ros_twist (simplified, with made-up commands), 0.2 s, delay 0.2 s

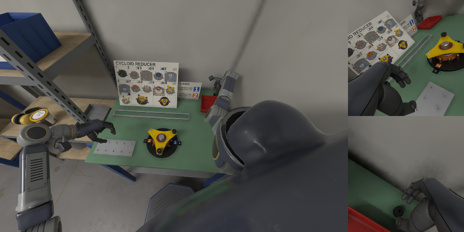R 471 -715 42, 0 0 -100, 73 -68 0, 36, tips 15 21 124, 23 73 125, 6 72 125, -10 40 66, -22 39 59. L 496 63 130, -13 -22 -97, -36 92 -16, 36, tips 15 -21 124, 24 -72 125, 6 -73 125, -10 -41 66, -22 -38 59. Base. Head -36 53. Camera 95 -45 644, 49 -35 -80, -58 -81 0

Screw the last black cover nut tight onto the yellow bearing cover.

right_twist: {linear: {x: 0.001, y: -0.001, z: -0.051}, angular: {x: 0.00, y: 0.00, z: 0.00}}
right_gripper: {position: 0.029}
right_thumb: {thumb_x: 0.004, thumb_y: 0.024, thumb_z: 0.002}
right_index: {index_x: 0.000, index_y: -0.017, index_z: 0.000}
right_middle: {middle_x: 0.000, middle_y: -0.022, middle_z: 0.001}
right_ring: {ring_x: 0.000, ring_y: 0.000, ring_z: 0.000}
right_little: {little_x: 0.000, little_y: 0.000, little_z: 0.000}
left_twist: {linear: {x: 0.000, y: 0.000, z: 0.000}, angular: {x: 0.00, y: 0.00, z: 0.00}}
left_gripper: {position: 0.036}
left_thumb: {thumb_x: 0.000, thumb_y: 0.000, thumb_z: 0.000}
left_index: {index_x: 0.000, index_y: 0.000, index_z: 0.000}
left_middle: {middle_x: 0.000, middle_y: 0.000, middle_z: 0.000}
left_ring: {ring_x: 0.000, ring_y: 0.000, ring_z: 0.000}
left_little: {little_x: 0.000, little_y: 0.000, little_z: 0.000}
cmd_vel: {linear: {x: 0.000, y: 0.000}, angular: {z: 0.00}}
head: {pan: 0.00, tilt: 0.00}
